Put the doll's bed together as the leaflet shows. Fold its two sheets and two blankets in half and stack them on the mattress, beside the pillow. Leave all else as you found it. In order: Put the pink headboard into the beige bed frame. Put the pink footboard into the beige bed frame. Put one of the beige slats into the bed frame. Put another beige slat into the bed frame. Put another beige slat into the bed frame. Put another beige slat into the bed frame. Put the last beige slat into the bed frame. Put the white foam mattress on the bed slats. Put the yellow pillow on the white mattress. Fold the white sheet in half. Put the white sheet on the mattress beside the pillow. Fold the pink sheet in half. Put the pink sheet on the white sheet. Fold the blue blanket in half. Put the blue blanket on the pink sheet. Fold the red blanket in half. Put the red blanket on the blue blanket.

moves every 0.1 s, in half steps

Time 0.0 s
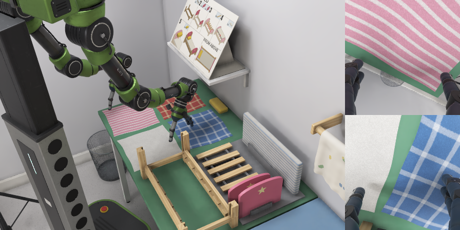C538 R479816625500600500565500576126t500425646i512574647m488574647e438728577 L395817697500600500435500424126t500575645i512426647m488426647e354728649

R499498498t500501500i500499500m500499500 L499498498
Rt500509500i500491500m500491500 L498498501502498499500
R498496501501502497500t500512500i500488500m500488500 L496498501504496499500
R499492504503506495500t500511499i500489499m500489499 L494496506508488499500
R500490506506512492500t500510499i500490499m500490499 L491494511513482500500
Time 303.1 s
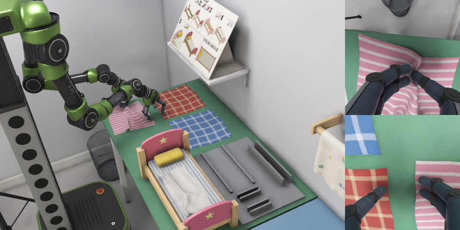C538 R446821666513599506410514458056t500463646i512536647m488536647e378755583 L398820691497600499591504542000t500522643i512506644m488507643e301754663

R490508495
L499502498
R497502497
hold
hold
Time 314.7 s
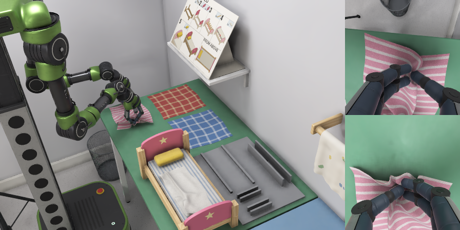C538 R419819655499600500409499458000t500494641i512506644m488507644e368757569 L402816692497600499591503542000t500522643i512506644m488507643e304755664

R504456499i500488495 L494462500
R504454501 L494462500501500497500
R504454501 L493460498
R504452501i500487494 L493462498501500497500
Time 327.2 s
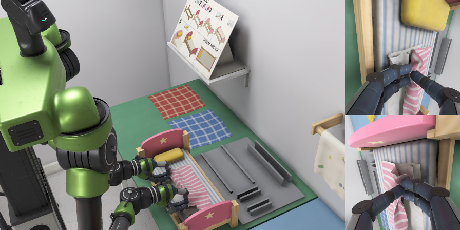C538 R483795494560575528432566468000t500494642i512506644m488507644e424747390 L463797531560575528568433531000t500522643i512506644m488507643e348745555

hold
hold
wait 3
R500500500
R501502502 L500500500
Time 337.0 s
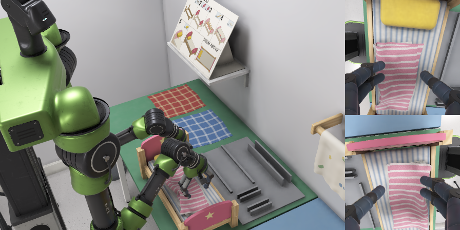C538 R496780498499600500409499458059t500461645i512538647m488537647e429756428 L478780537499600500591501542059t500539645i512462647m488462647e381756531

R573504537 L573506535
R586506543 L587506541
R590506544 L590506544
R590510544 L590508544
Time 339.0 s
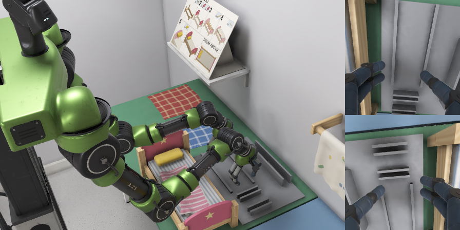C538 R542792520499600500410500457059t500461645i512538647m488537647e461747457 L524791559499600500591501542059t500539645i512462647m488462647e424748538

B500523500
B500532500
B500540500
B500547500
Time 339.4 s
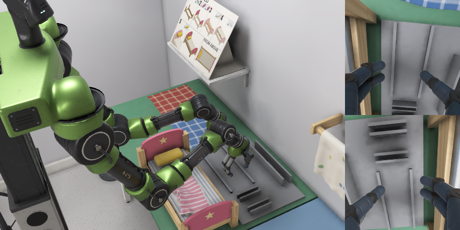C538 R536792535500600500410500457059t500461645i512538647m488537647e456747469 L518792574499600500591501542059t500539645i512462647m488462647e419748550

B499554500
B499559500
B500562500
B500565501
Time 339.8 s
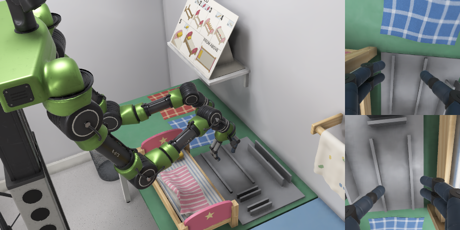C538 R525792558500600500410500457059t500461645i512538647m488537647e445747492 L507791597500600500591501542059t500539645i512462647m488462647e408748573

B500567501
B500567500
R498498501 B499565500
B499563500
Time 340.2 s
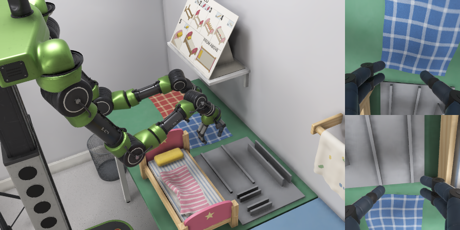C538 R513792585500600499410499457059t500461645i512538647m488537647e433747519 L495792625500600500591501542059t500539645i512462647m488462647e396748599

B500559500
B500554500
B500547501
B500540500
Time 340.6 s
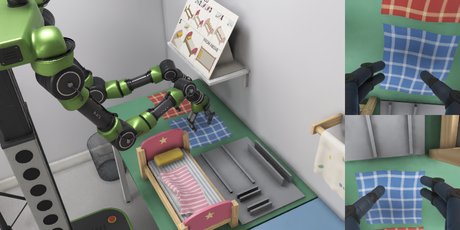C538 R504792607500600499410499457059t500461645i512538647m488537647e424747541 L485792646500600499591501542059t500539645i512462647m488462647e386748621

B500532500
B499524500
B500514500
hold
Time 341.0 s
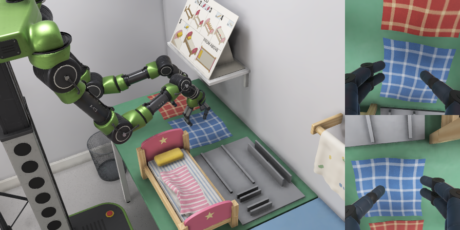C538 R500791615500600499410500457059t500461645i512538647m488537647e419747550 L482791654500600499591500542059t500539645i512462647m488462647e382748631

hold
B500500500
R502504499 L502502499
R502508506 L504510505
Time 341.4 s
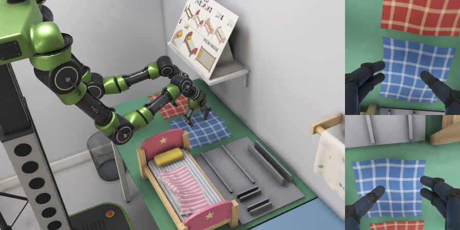C538 R501792614500600500410499457059t500461645i512538647m488537647e419747551 L483792653499600500591501542059t500539645i512462647m488462647e382748631

R509522510 L512522511
R518534509 L521534512
R527546510 L530546513
R531554511 L536554513
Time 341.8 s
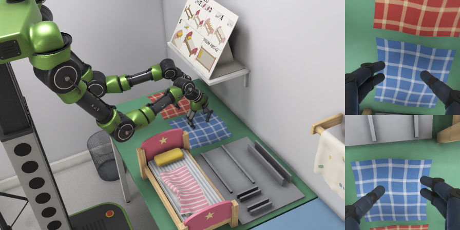C538 R504798616499600499410499457059t500461645i512538647m488537647e421746552 L486798655499600500591501542059t500539645i512462647m488462647e385746632

R529560511 L537558515
R527562512502502499500 L532562515
R522564510 L528564514
R519564506 L525564511
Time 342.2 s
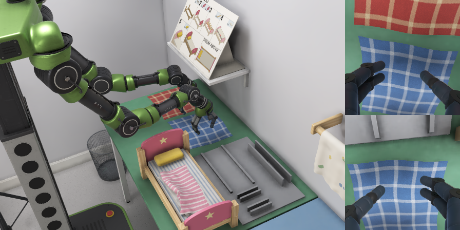C538 R509809618499600500409499458059t500461645i512538647m488537647e426743555 L492809658499600500591501542059t500539645i512462647m488462647e391742634

R514564504500500500500 L517564507
R509558503 L514560504
R505550503 L507552502
R503540501 L505542503
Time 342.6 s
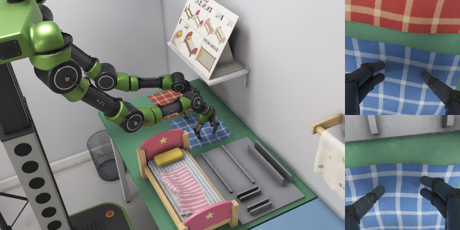C538 R511819618499600499409499458059t500461645i512538647m488537647e430739558 L495819658499600500591501542059t500539645i512462647m488462647e397739635

R500528500 L503528501
R499518498 L500518500
hold
hold
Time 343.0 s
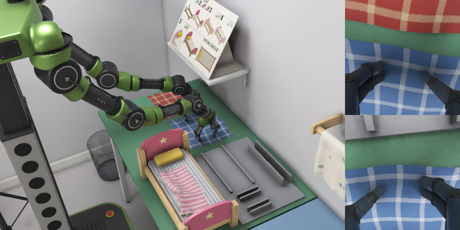C538 R511823618499600500409499458059t500461645i512538647m488537647e432738560 L495822659499600500591501542059t500539645i512462647m488462647e399737636

L497500499
hold
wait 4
L496496499
hold
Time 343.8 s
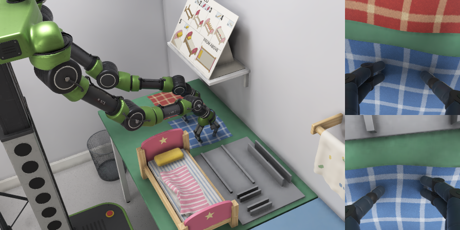C538 R511823618499600500409499458059t500461645i512538647m488537647e432738560 L495823659500600500591501542059t500539645i512462647m488462647e399737636

hold
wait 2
R497502499 L497502499
R497506499 L497506499
R497510499 L497510499
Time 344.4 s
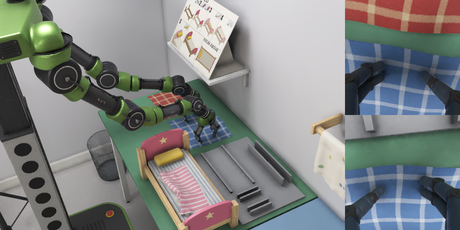C538 R511823618499600500409499458059t500461645i512538647m488537647e432738560 L495823659499600500591501542059t500539645i512462647m488462647e399737636

R497512499 L497510499
L497510499
R497510497
R497508497i500499500
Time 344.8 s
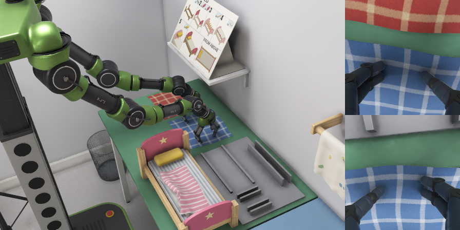C538 R511823618499600500409499458060t500461645i512538646m488538647e433737560 L495823659499600500591501542060t500539645i512462646m488462646e401735636

L497508499500500500500
Rt500499500m500501500
L497506499
hold
R497506499
hold
Lm500501500
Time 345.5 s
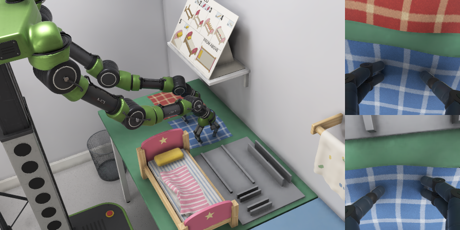C538 R511823618499600500409499458060t500461645i512538646m488538646e433737560 L495823659499600500591501542060t500538645i512462646m488461646e401735636

Ri500499501
Rt500499501 Lt500502501
Rt500508500i500491500m500492500 Lt500492500i500508500m500509500
Rt500512500i500488500m500488500 Lt500488500i500512500m500512500
Rt500512500i500492500m500488500 Lm500512500
Rt500509498i500491499m500494499 Lt500495500i500511500m500510500
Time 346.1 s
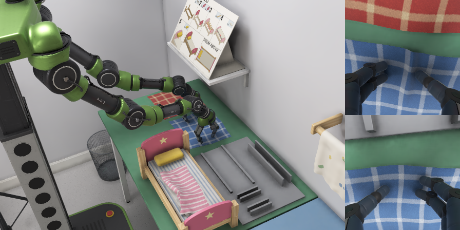C538 R511823618499600500409499458045t500470646i512537647m488527647e432737560 L495823658499600500591501542045t500530646i512467647m488468647e401736636

Rt500517495i500481497m500488497 Lt500496500i500498500m500505500
Rt500523492i500475495m500483495 L498508501t500494499i500504499m500505499
Ri500475495m500485496 Lt500485495i500511497m500512497
Rt500510497i500482496m500491498 Lt500478492i500518496m500519495
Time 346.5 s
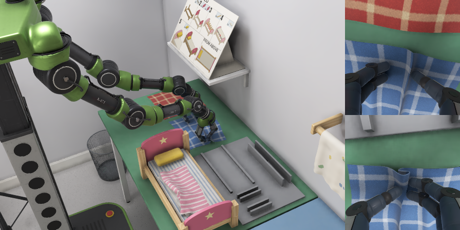C538 R511824618499600499409498458004t500492638i512515643m488512642e433737560 L495824658499600499591502542031t500520643i512474645m488468646e401735636

Rt500501502i500493500m500497501 Lt500481492i500518495m500521495
Rt500496504i500500502m500501502 Lt500490497i500511498m500518497
Rt500495504m500501502 Lt500499502i500503501m500508500
Rt500495503i500502502m500502502 Lt500504505i500498503m500501502
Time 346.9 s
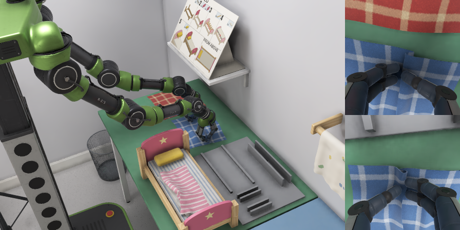C538 R511824618499600500409499458006t500489642i512512644m488511644e432737560 L495824659499600499591501542004t500507640i512487643m488485643e401736636

Ri500503502 Lt500505504
Rt500497502m500503502 Lt500504503i500497502m500499502
Rt500497502i500504502 Lt500503502
Rt500501500i500500501m500500501 Lt500499500i500500501m500503500
Rt500509496i500494498m500493498 Lt500491496i500507498m500509498
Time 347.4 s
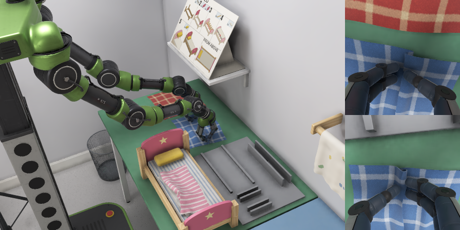C538 R511824618499600500409499458007t500488643i512512645m488511645e432737560 L495824659499600500591501542007t500510643i512486645m488485645e401736636

Rt500517492i500487496m500487495 Lt500484492i500513495m500515495
Rt500516492i500487495m500487495 Lt500486493
Rt500512494i500490496m500488495 Lt500491496i500509497m500511496
Ri500489496m500489496 Lm500509497
Lt500493497i500508497
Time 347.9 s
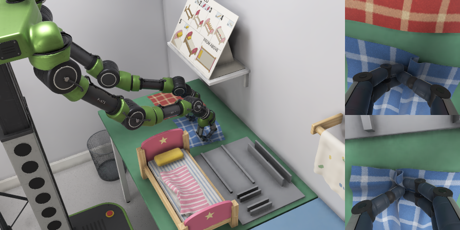C538 R511824618499600500409499458000t500495641i512508644m488507644e432737560 L495824659499600500591501542000t500499638i512494643m488494643e401736636

Lt500492497i500508497m500509497
Rt500512494m500489495 Li500508497
Lt500491496i500509497m500509496
Lm500510496
Rt500501500i500499500m500499500 Lt500504501i500499500m500499500
R499500498t500475506i500523504m500524504 L498500501t500525507i500481504m500481504
R497498499t500457505i500536504m500536504 L497498499t500547507i500463505m500463505
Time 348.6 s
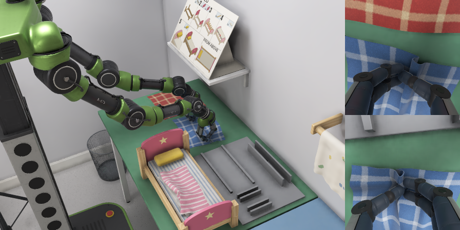C538 R511824618499600500409499458003t500491643i512511645m488510645e432737560 L495824659499600500591501542000t500505641i512491644m488492644e401736636

R495496497t500459504i500543502m500543502 L496496499t500545505i500455503m500455503
R492498496t500460498i500537498m500537498 L493498498t500541500i500459499m500458499
R495496497t500470496i500530496m500529496 L496496499t500538496i500465495m500464495
R497492499t500476495i500515497m500517497 L496494501t500530494i500485497m500482496
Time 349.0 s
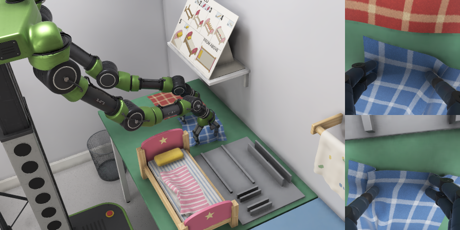C538 R510823618499600500409499458093t500445645i512556646m488553646e431738559 L495823658499600500591501542093t500554646i512444646m488444646e400736636

R497490499t500492498i500501500m500505499 L496490501t500515496i500502500m500501500
R493486498t500508502i500492502m500494502 L493488498t500492502i500509503m500509503
R492486496500500500500t500512503i500491502m500492502 L493486498t500476504i500515503m500516503
R492488496m500494501 L494488496t500490503i500504501m500505501
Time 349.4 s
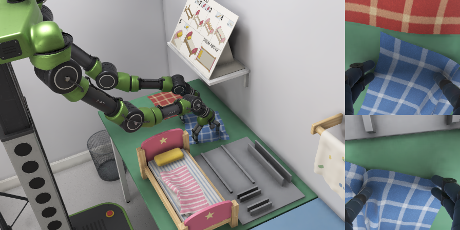C538 R510822618499600500409499458100t500440644i512556646m488557646e430739558 L495822659499600500591501542099t500561644i512445646m488444646e398738635

R495488497t500505501 L495490497501500502500t500493501i500504500m500505500
R493492498499500503500 L495492497499500503500t500502500i500498500m500498500
R492492496 L493492498i500498500
R490492495499500503500 L492492496m500498500
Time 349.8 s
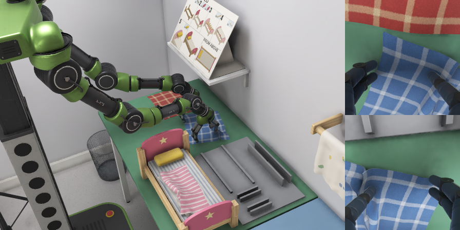C538 R509820618498600499409498458089t500447646i512552647m488553646e429740558 L494820658498600499591502542086t500552646i512449647m488449647e397738635

R490492495 L491492497499500503500
R490494495499500503500 L491492497
R490496495 L491494497
R490496495 L491496497499500503500
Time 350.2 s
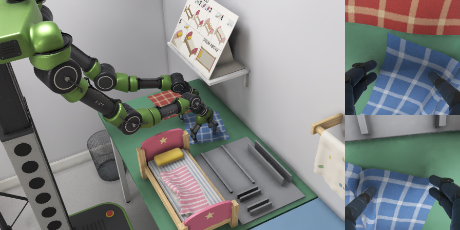C538 R508819617497600499409496458089t500447646i512552647m488553646e428741557 L493819658497600499591503542087t500553646i512448647m488448647e396739635

R488496496499500503500 L492496494
R488496496 L490496495499500503500
R487498494 L490498495499500503500
R489500493499500503500 L490498495
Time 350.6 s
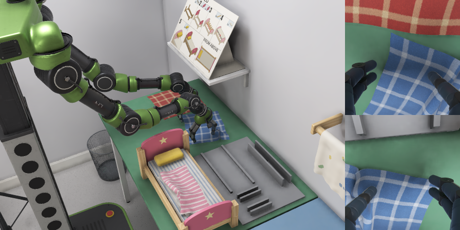C538 R506819616496600498409495458089t500447646i512552647m488553646e427742556 L491819657496600498591505542087t500553646i512448647m488448647e395740635

R490500495 L490498495499500503500
R492498496
hold
hold
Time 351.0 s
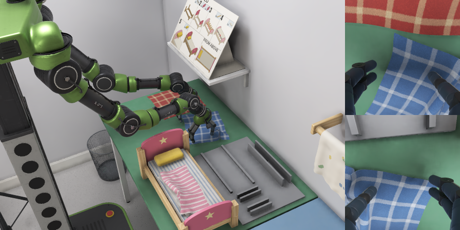C538 R505819616495600498409494458089t500447646i512552647m488553646e426742556 L490819657495600497591506542087t500553646i512448647m488448647e395740635

hold
R493498498 L496498499
R487498498 L491498499
R475498500 L484498497
R466496501 L478498497
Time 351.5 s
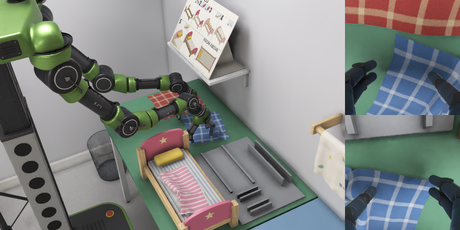C538 R503819616495600498409494458089t500447646i512552647m488553646e425743555 L489819657494600497591506542087t500553646i512448647m488448647e394741634

R456498500 L471496495
R449496500 L467498494
R443498500 L467498494
R443498500 L467500494502500499500
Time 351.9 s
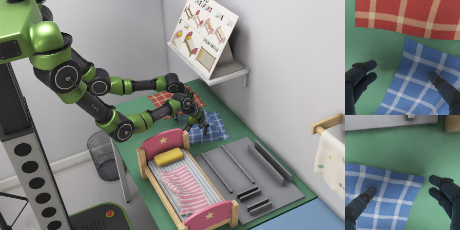C538 R495818616495600498409494458089t500447646i512552647m488553646e419747552 L485819656495600498591506542087t500553646i512448647m488448647e388744633

R442500498 L467500494
R444502497 L466502492
R446504495 L468506492
R448508494500500500500 L472508492
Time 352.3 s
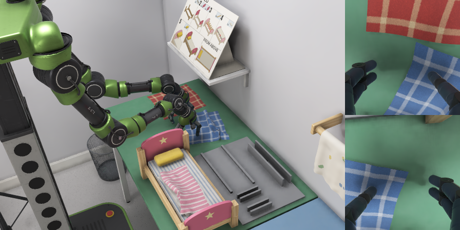C538 R486819616495600498409494458089t500447646i512552647m488553646e412750549 L479819655495600498591505542087t500553646i512448647m488448647e382747632

R454512494 L475512494
R460514494 L479510494
R471512495 L484510495
R482510497 L490506495
